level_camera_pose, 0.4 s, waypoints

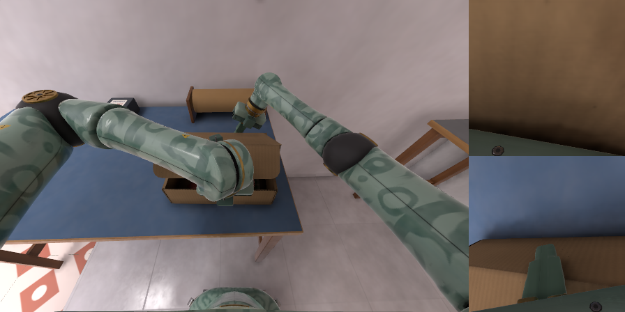R 10 410 479, -44 90 5, 90 44 1, 0. L -17 376 207, 1 94 35, 100 0 -1, 30. Base. Head 0 49. Camera 1291, 0 75 66, 100 0 0
R503603370456590505590544501000 L496594302501594535600500499030 B500500500 E500500

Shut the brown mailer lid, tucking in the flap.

L496586296500593536600500499033
